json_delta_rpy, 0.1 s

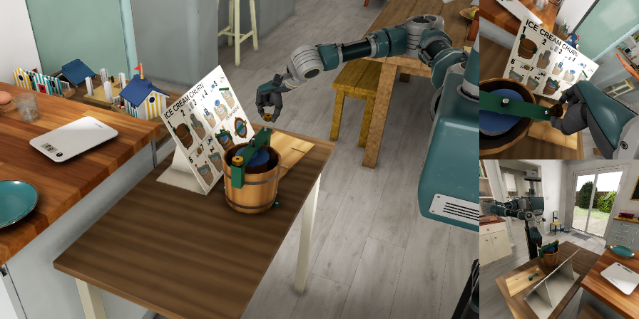R 547 -319 231, 1 0 -100, 95 -30 1, 12, tips 15 28 124, 15 65 125, 7 45 63, -10 42 56, -22 41 51. Base. Camera 137 805 890, 34 -75 -56, -91 -42 2

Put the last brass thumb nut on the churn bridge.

{"arm": {"position": {"x": 0.0, "y": 1.2, "z": -1.7}, "rotation": {"roll": -0.3, "pitch": 0.1, "yaw": 0.5}, "grip": 0.00}}
